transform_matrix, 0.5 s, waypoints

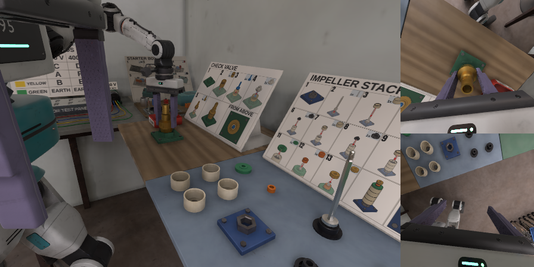R 358 -227 227, 0 0 -100, 0 -100 0, 128. L 375 350 59, 0 0 -100, -89 45 0, 55. Base. Camera 471 -412 330, 4 92 -38, 100 -4 2
right matrix: 1.000 -0.002 0.000 0.358 -0.002 -1.000 0.003 -0.227 0.000 -0.003 -1.000 0.227; gripper: 0.128
left matrix: -0.446 -0.895 0.004 0.375 -0.895 0.446 -0.002 0.350 0.000 -0.005 -1.000 0.059; gripper: 0.055
base: 0.000 0.000 0.000

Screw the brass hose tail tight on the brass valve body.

left matrix: -0.993 -0.122 0.002 0.375 -0.121 0.993 0.005 0.350 -0.003 0.005 -1.000 0.059; gripper: 0.041
base: 0.000 0.000 -0.001
